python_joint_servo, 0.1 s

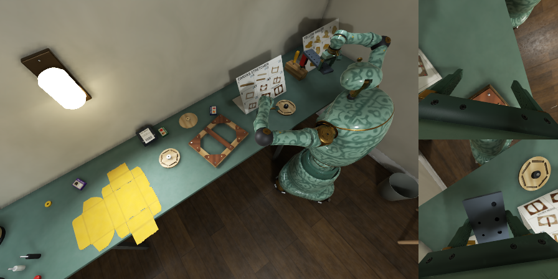R joints 150 68 -109 124 -107 127 -145, 387 -307 1056, 0 0 -100, 43 91 0, 72. L joints 128 56 -118 121 -109 92 -104, 450 253 898, 0 -1 -100, -68 73 0, 108. Torso joints 221. Base. Camera 60 965 1999, 43 -28 -86, -67 -74 -9
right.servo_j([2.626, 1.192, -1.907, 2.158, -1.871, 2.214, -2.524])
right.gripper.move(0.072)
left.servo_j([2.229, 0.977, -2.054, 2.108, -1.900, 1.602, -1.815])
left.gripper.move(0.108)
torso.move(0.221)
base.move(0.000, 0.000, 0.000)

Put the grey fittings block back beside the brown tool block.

right.servo_j([2.513, 1.128, -1.914, 2.104, -1.877, 2.074, -2.572])
right.gripper.move(0.062)
